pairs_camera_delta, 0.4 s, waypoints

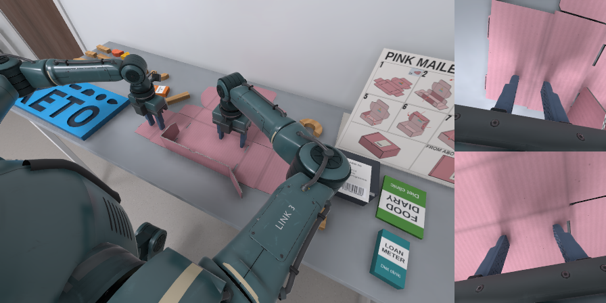R 16 -41 694, 2 60 80, 88 37 -30, 69. L -250 -97 727, 2 61 79, 88 36 -30, 36. Base. Camera 1303, -1 -61 -80

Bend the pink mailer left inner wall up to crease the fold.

R: position x=+0 y=+13 z=+12 rotation rx=-1.1 ry=+0.3 rz=-0.6 grip=+1 | L: position x=-55 y=-37 z=+32 rotation rx=-0.2 ry=-0.4 rz=+0.3 grip=-36 | base forward=+0 left=+0 turn_left=+0.0
